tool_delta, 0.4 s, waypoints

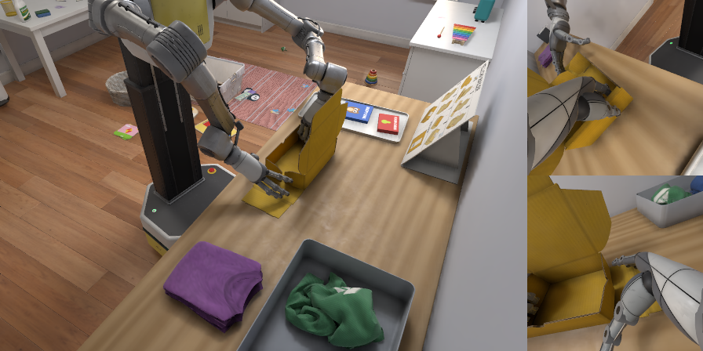R 27 824 907, 51 65 55, 59 20 -78, 104, tips 6 -36 117, 42 125 128, 6 148 124, -12 144 108. L 187 833 1125, 17 97 15, 73 -22 65, 4, tips 21 -64 131, 27 -86 132, 5 -81 138, -15 -75 132. Base. Camera 1633, 0 68 73, 100 0 0

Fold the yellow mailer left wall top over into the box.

R500501502501499500500t500500500i500500501 L500499518497501499496t505475485i499513499m500512498r502508498 B500500499
